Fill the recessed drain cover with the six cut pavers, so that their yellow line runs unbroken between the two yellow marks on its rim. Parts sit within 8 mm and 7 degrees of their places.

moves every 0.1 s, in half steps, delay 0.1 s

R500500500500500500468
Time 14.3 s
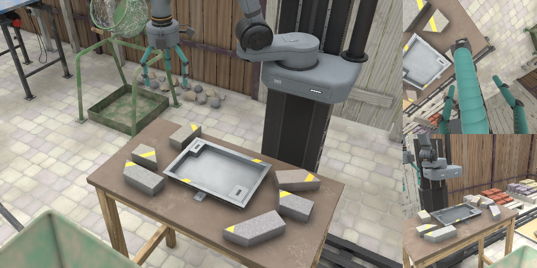C538 R468656522501600500414501550128e517552529

R503500499500506500500
R505500494500514500500
R513504487500532500500
R523508480500552500500
R531514473500566500500
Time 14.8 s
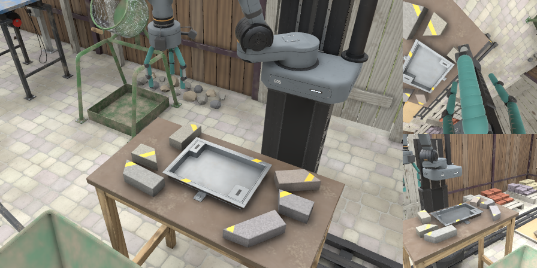C538 R470657521501600500424501565103e518551528

R539520468500576500500
R542524465500580500500
R540528466499580502500
R531526473499570502500
R523520480500554500500
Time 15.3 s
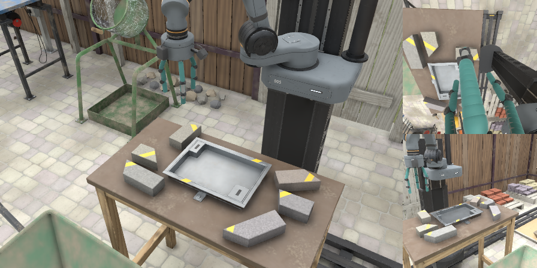C538 R480663512500600500486500599096e524550520

R515514488500536500500
R507510495500518500500
R503504499
hold
R500500500
hold
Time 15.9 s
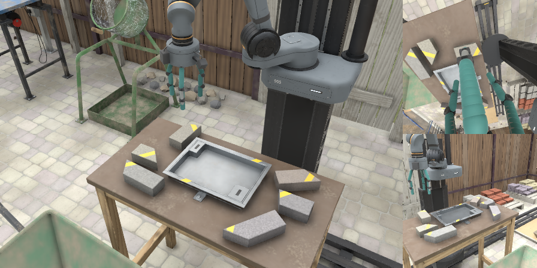C538 R483666510500600500509500600096e525551517

hold
R500504500
R500516500e497516501
R500530500e500532500
R500542500e498542499
R500550500e492544498
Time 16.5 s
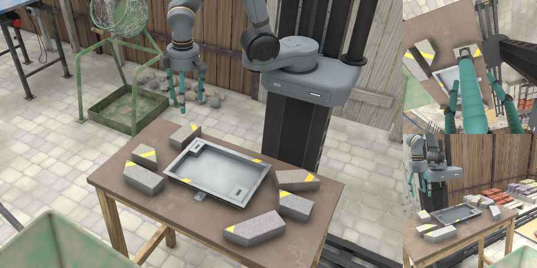C538 R483671510500600500509500600096e524554517

R500548500e494542499
R500540500e500540500
R500536500e502540501
R500540500e500540500
R500540500e500540500
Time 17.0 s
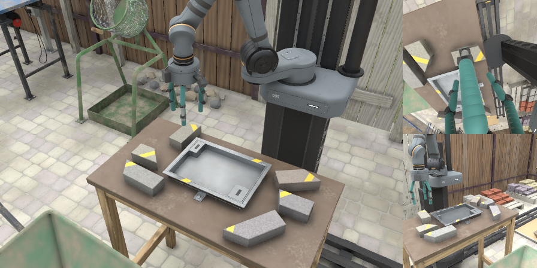C538 R483683510500600500509500600096e523565517

R500538500e500540500
R500538500e500540500
R500538500e500540500
R500532500e506538501
R500522500e510532503
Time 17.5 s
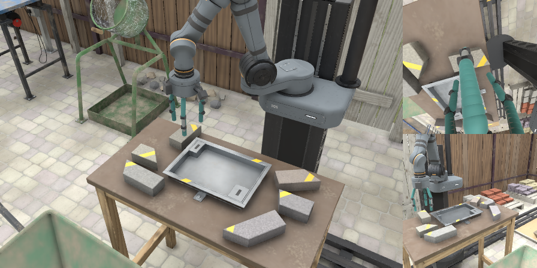C538 R483694510500600500509500600096e523576517

hold
hold
hold
hold
hold
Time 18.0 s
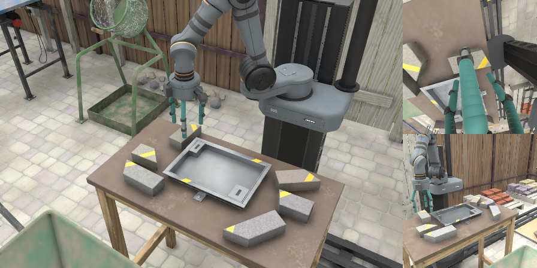C538 R483696510500600500509500600096e525580517

R501514498501502498500
R501528498
R501534498
R500528500
R500514500
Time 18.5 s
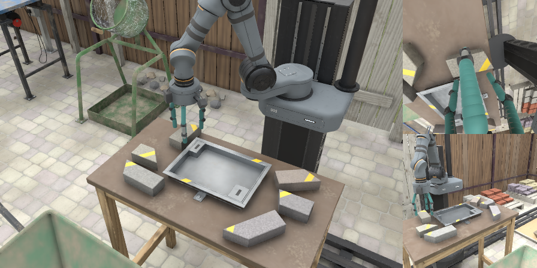C538 R483701509501600500510499600096e520582516

hold
hold
hold
R500500500500500500475
hold
hold
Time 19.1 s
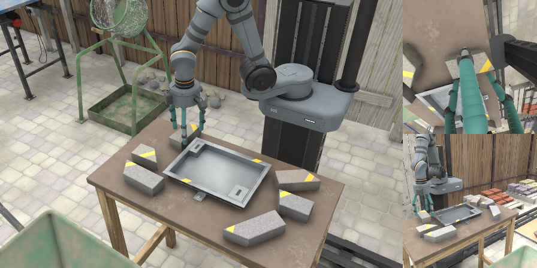C538 R483702509501600500510500600096e519582515

hold
hold
hold
hold
hold
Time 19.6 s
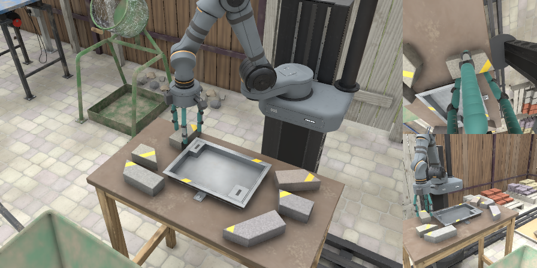C538 R483702509500600500509500600080e519582515

R500500500
R500488500
R501470498
R505444491500492500500
R511426479500480500500
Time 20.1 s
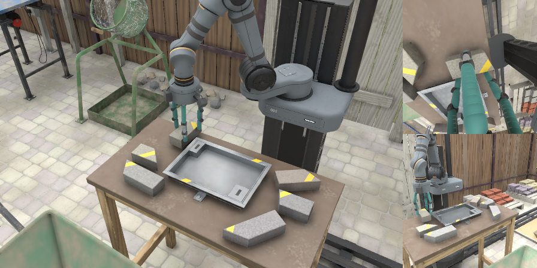C538 R483698509501600500509500600080e521581516

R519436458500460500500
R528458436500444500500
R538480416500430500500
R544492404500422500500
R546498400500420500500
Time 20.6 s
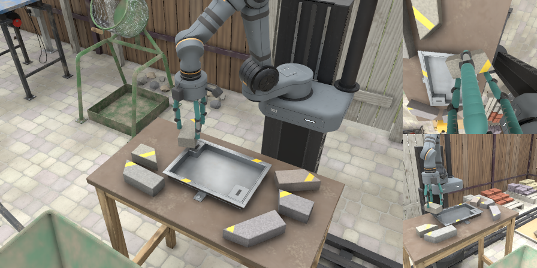C538 R490686493501600501460500592080e534579513

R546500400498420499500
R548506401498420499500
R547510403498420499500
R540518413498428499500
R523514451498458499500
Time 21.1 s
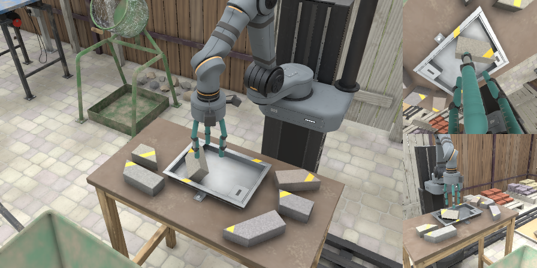C538 R503688466501600502408500538071e536580501

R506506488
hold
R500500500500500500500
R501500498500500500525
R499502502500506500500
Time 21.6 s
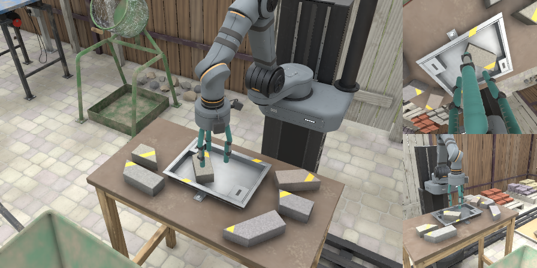C538 R505689462500600502404500527071e535581497

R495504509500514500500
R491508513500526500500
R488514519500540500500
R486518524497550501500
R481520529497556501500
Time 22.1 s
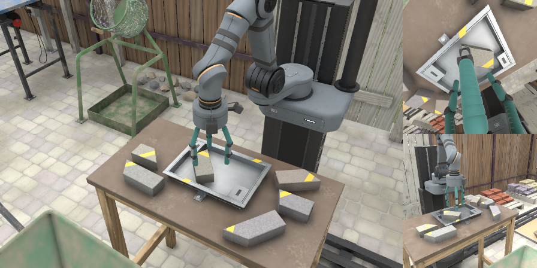C538 R503692465501600501413500549096e534581497

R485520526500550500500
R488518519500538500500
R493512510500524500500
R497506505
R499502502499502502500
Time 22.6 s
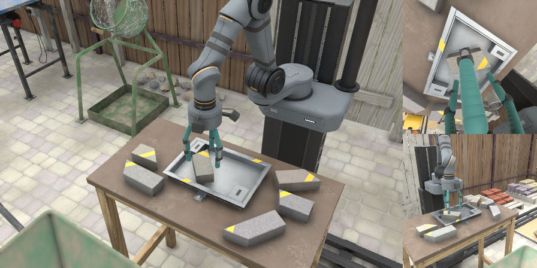C538 R499696470501600500436501577096e531581498

hold
R500500500500500500500
hold
hold
R500512500502500501500
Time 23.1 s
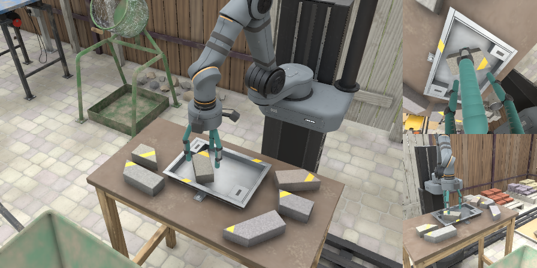C538 R499696470501600500437500577096e531581498

R501526498
R499530497
R498526499
R502518501
hold
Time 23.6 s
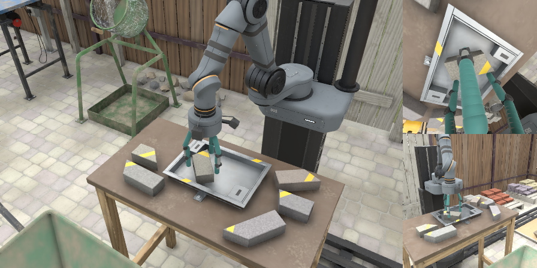C538 R499703470500600501437500577096e528583494

R500500500
hold
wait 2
R500500500500500500475
hold
hold
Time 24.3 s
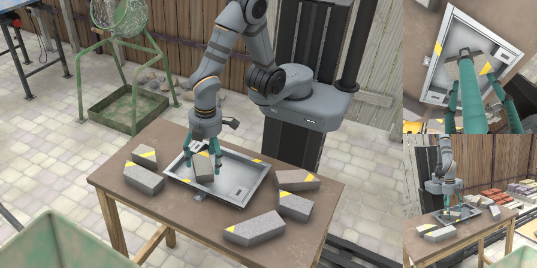C538 R499703470500600501437500577096e528583494

hold
hold
hold
hold
hold
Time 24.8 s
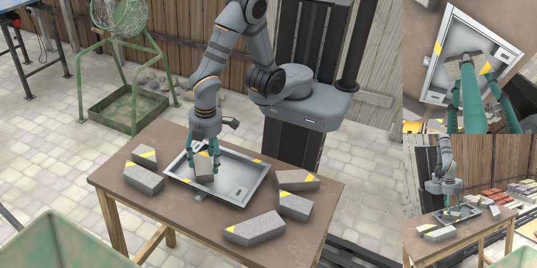C538 R499703470500600501437500577080e528583494

R501496498500498500500
R501482498500496500500
R504462493500490500500
R508438484500476500500
R516426472499458502500
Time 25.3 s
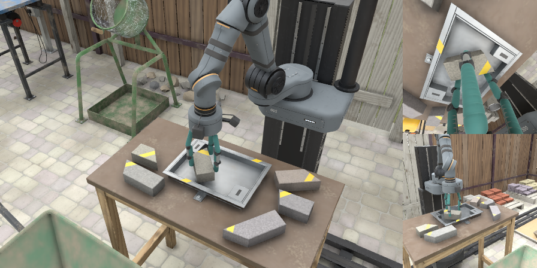C538 R500699470501600501434500575080e530582495

R523440458499440502500
R527464451500428500500
R526490448500426500500
R523510455500436500500
R519520467498452499500
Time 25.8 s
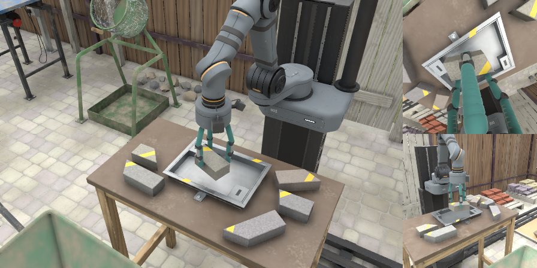C538 R505688459500600501404500527080e536581496

R512524481498470499500
R504518493497486501500
R501508498
R500500500500500500500
hold
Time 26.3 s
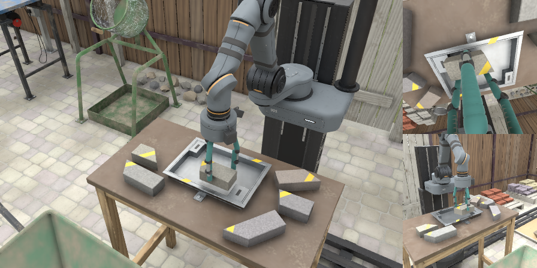C538 R508693453500600500400500501080e535582491

hold
R496504503498500499500
R495514506
R496522504498502499500
R500526500
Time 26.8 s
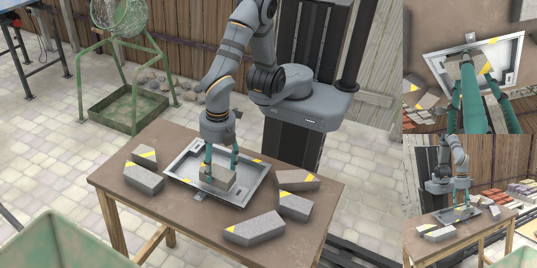C538 R507695454501600500400501501080e533583490

R500526496
R501522494
R503514495
R502506496
hold
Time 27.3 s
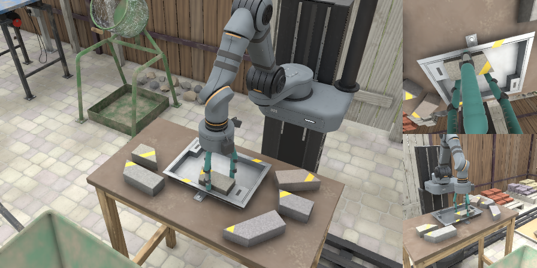C538 R507702453501600500400501502080e530585486

R500498500
hold
hold
R500500500500500500516
hold
hold
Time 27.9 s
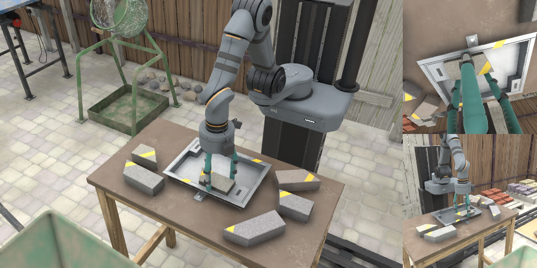C538 R507703453501600500400501502082e530585485

hold
R501498503
R502486501
R501472498
R508460488501508498500
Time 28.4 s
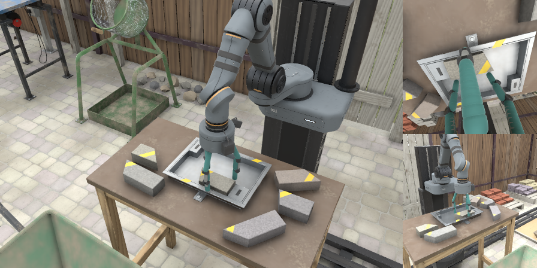C538 R508702453501600500400501502096e531585486

R518458473501520498500
R533472447500540500500
R548490423500558500500
R558500404501572498500
R564504396500578500500
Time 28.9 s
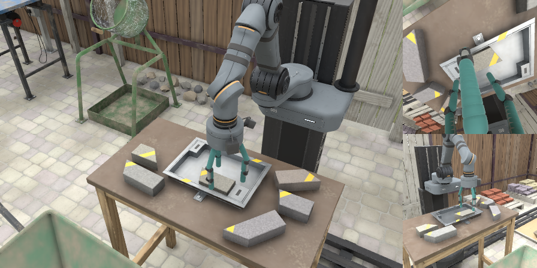C538 R514694442501600500405501531096e537584482

R564506396502580501500
R562508399500578500500
R551510416499564502500
R538510439499546502500
R523506464497528501500
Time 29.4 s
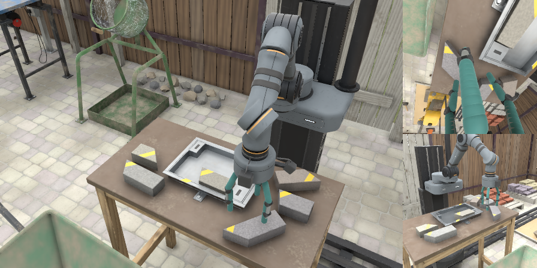C538 R530696415501600502448499585096e547592462

R508502484497512501500
R500500496
R500500500498500499500
hold
hold
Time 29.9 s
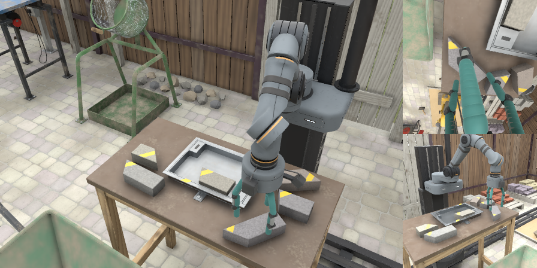C538 R533696410501600501460499591096e549593458

R498516499
R498530499
R498534499
R497528501
R499516502
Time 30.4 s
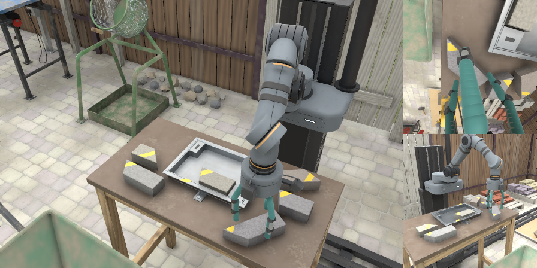C538 R533702410501600501459500591096e549595456

hold
hold
R500498500500500500475
R500500500
hold
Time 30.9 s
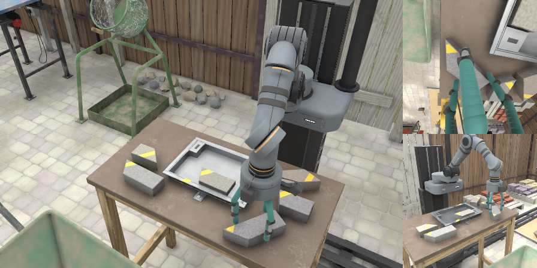C538 R533703410501600501460500591092e548596456

hold
hold
hold
R500498500
R501486503500498500500
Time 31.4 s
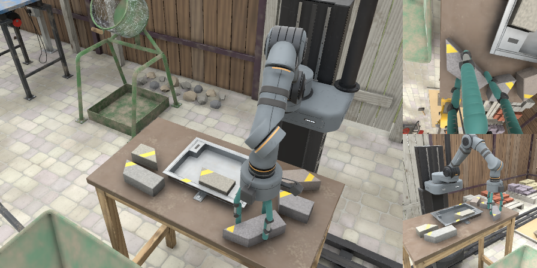C538 R533704410501600501459500591080e548596456

R498470508500492500500
R492442521497478501500
R485422537497462501500
R478430561500442500500
R473454576503426499500
